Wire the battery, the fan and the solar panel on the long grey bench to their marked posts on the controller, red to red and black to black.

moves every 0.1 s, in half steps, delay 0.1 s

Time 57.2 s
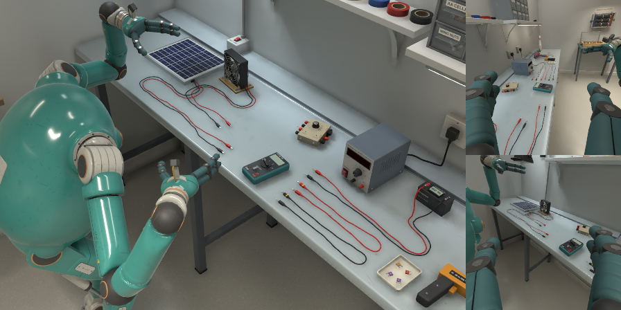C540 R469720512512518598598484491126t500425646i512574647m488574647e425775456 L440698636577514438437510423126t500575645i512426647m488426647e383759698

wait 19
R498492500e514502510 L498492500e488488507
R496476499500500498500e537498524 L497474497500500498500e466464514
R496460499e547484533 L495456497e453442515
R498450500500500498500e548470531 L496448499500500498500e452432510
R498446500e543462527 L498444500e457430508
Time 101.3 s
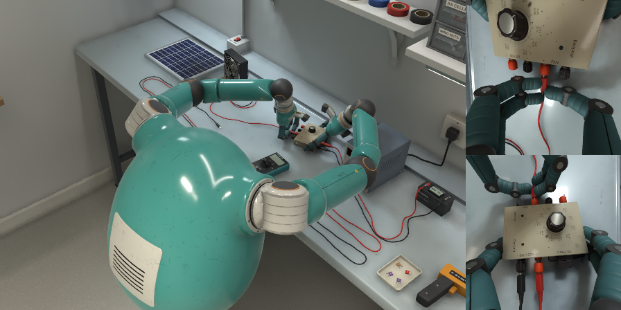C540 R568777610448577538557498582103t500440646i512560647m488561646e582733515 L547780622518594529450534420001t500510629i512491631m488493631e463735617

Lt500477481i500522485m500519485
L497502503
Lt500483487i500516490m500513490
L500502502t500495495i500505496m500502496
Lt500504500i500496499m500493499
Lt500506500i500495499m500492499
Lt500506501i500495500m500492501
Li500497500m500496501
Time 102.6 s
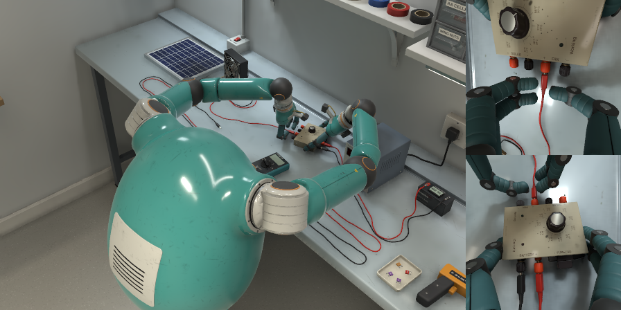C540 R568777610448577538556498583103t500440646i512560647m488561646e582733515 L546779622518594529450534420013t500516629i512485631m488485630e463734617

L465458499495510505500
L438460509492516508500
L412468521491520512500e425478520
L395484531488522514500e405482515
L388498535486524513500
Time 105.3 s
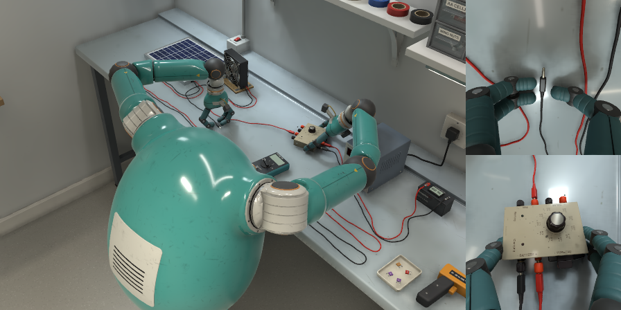C540 R568777610448577537556498583103t500440646i512560647m488561646e581732515 L482783636499600500413500450018t500518629i512483631m488483631e411719618

L500504500
hold
Lt500495500i500504500m500504500
L500502502t500494500
L499502504i500505500m500505500
Lt500496500i500504500m500504500
Li500504501m500504501
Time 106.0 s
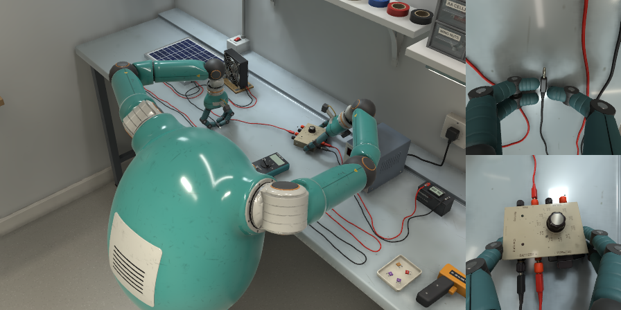C540 R568777610448577538556498583103t500440646i512560647m488561646e581732515 L482784637499600500413500450008t500513629i512488630m488487630e411720618

Lt500497501i500504501m500504501
Lt500502500i500499500m500505500
Lm500505500
L498502500t500500499i500501499m500501499
L500494500t500490495i500509496m500506496
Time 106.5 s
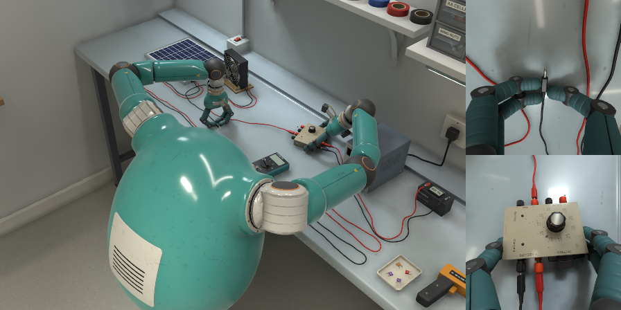C540 R568777610448577537556498583103t500440646i512560647m488561646e581732515 L482783637500600500413500450006t500513629i512489630m488493631e411720618

L504482499500498498500t500482488i500516491m500512491
L518464494503494495500t500477482i500519487m500518487
L536452488506488493500t500478483i500519488
L563454481509482490500m500517489
L587466473511478488500i500520488
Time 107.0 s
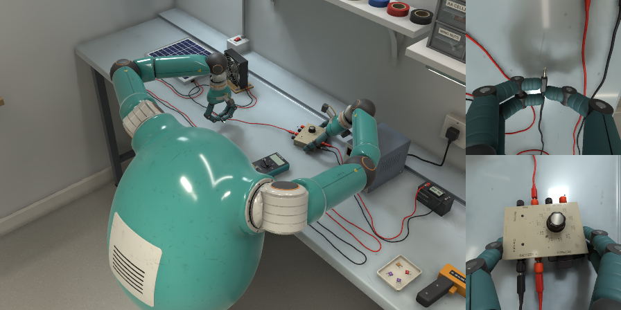C540 R568777610448577537556498583103t500440646i512560647m488561646e581732515 L488775635503600504417505444001t500510629i512490630m488494629e412718619

L603484468514476487500t500478482i500521487
L611496468514476485500m500518488
L614500467514478485500
L612500466514478485500
L612500466512476485500
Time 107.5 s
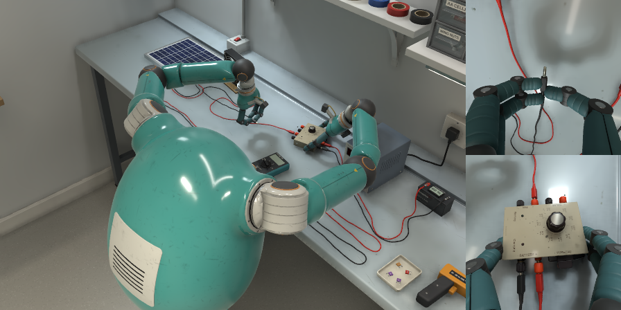C540 R568777610448577537556498583103t500440646i512560647m488561646e581732515 L517772627514597518433523430001t500510629i512490631m488494630e433726622

L603504468512478486500e600532488
L579520473511480488500
L551536478509484490500
L528536487506492493500
L512528493
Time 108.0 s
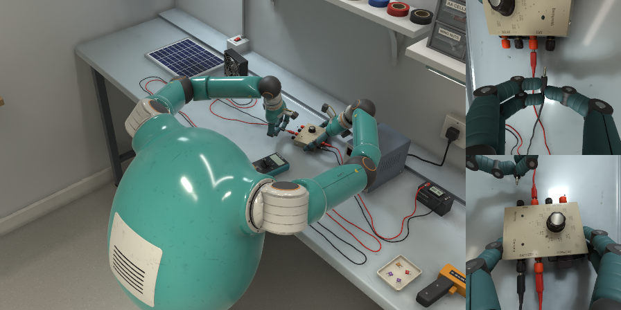C540 R568777610448577537556498583103t500440646i512560647m488561646e582733515 L538777620519593531449536422001t500510629i512490631m488494630e455734619

L503516497
hold
L500502500
hold
L501500502500498500500
hold
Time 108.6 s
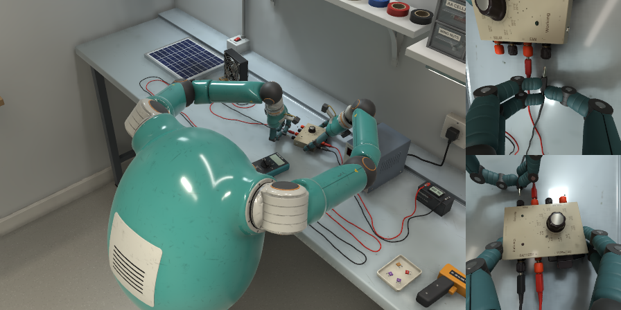C540 R568777610448577537556498583103t500440646i512560647m488561646e582733515 L539780619520593531450537422001t500510629i512490631m488494630e456736619

L500500500
hold
L500502500
L505502497500498498500
L508504494
L508502492500498500500
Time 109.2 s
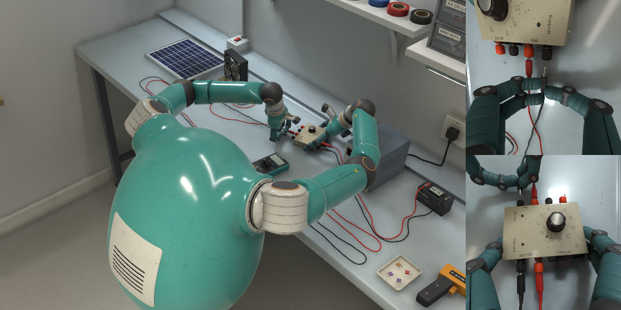C540 R568777610448577537556498583103t500440646i512560647m488561646e582733515 L540780619520593532451538421001t500510629i512490631m488494630e456736618

L510500494
L507502498
L504504499
L505504497
L505504497
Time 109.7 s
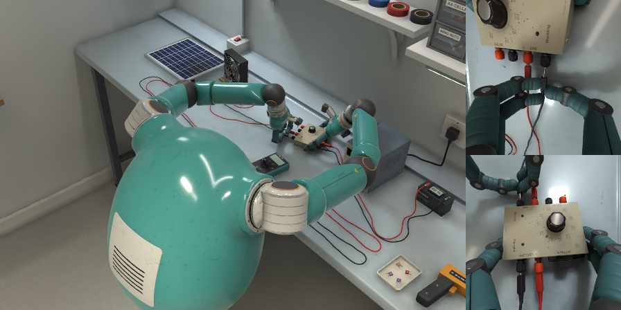C540 R568777610448577537556498583103t500440646i512560647m488561646e582733515 L541780618520593532452538421001t500510629i512490631m488494630e458737618

L510502494
L512498493
L510498494
hold
hold
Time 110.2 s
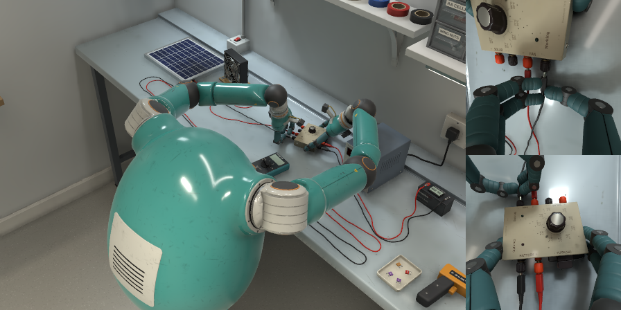C540 R568777610447577537556498583103t500440646i512560647m488561646e582733515 L542780617519593532452538421001t500510629i512490631m488494630e460737617

hold
R492508500 L509500496
R489508503 L512500493
R486506507 L514498493
R482506508 L512498493
R479508509 L513498491
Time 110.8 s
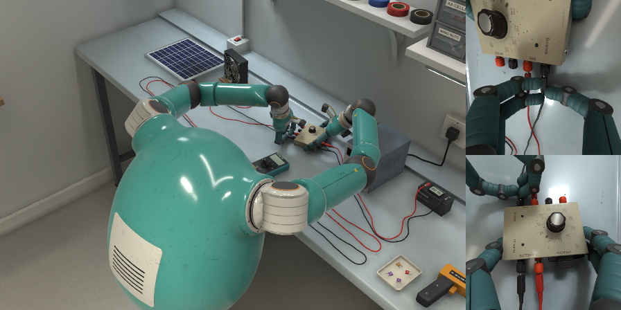C540 R568777610448577537556498583103t500440646i512560647m488561646e581732516 L543781616519593532452538421001t500510629i512490631m488494630e461737617

R477508511 L517498490
hold
L515498491
R482508506 L510498494
R487508503 L503498497
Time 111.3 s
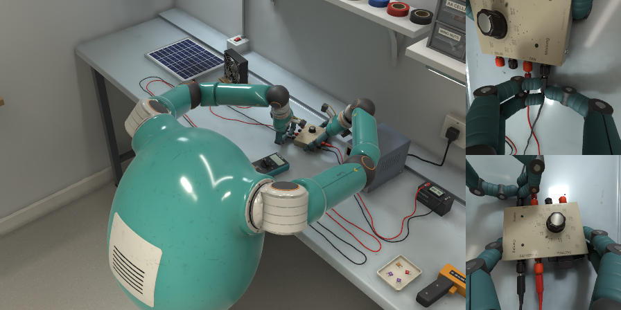C540 R568777610448577537556498583103t500440646i512560647m488561646e581732516 L544781616519593533452538421001t500510629i512491631m488494630e462737617

R492508500 L500498500
R496508499 L497498503
R497508497 L495498503
hold
R499508498
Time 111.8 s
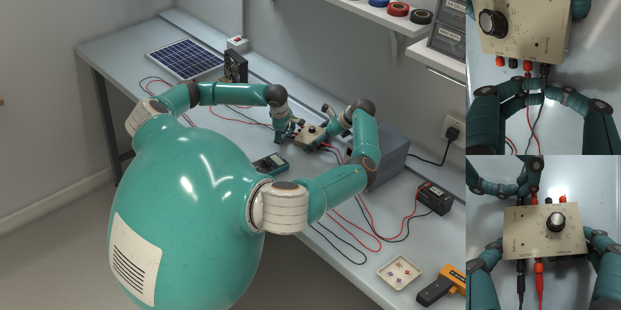C540 R568777610448577538556498583103t500440646i512560647m488561646e582733515 L543780616520593532452538421001t500510629i512490631m488494630e460737617

hold
Lt500477481i500521486
L500502502t500483487i500516490m500513491
Lt500495495i500505496m500501497
L500500500t500504500i500496499m500493500
Lt500506500i500495500m500492501
Lt500506501i500495500m500492501
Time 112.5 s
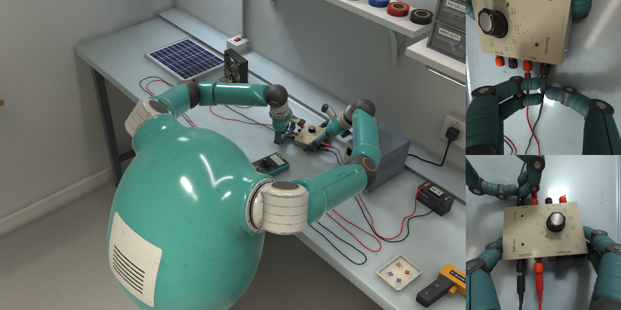C540 R568777610448577538556498583103t500440646i512560647m488561646e582733515 L543780616520593532452538421005t500512629i512488631m488490630e461737617

Lm500496501
Lt500501500i500499500m500499500
hold
L499490498t500499500i500501500
L493480494
L486470490498502501500e493494504
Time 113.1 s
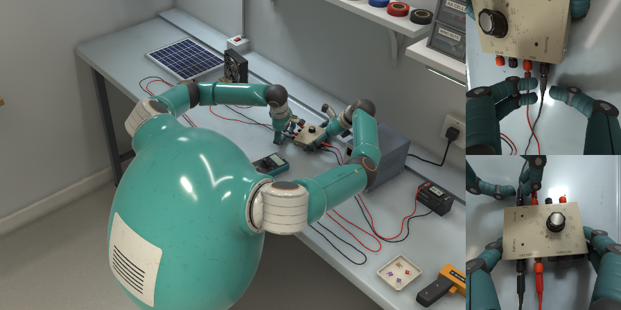C540 R568777610448577538556498583103t500440646i512560647m488561646e582733515 L543779616520593532452538421014t500516630i512485631m488485631e460736617

L473466485495506503500
L449462481492510506500
L427464479492514508500e443464521
L408480479489516510500e422458522
L396498480489516510500e405468515
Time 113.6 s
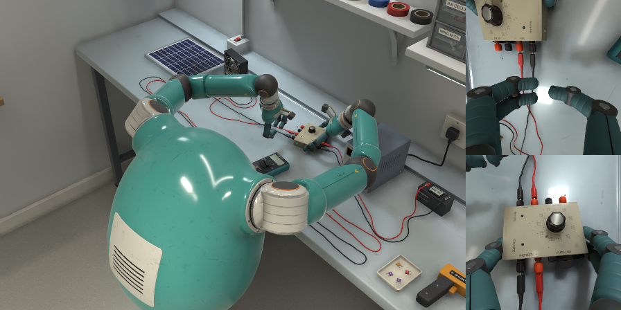C540 R568777610448577538556498583103t500440646i512560647m488561646e582733515 L532770612518595527445532423013t500515630i512486631m488485631e453731621

L391506481489516510500
L391508481489516512500
L393510481487516511500
L395514482487516511500
L409522483489514510500e410474479
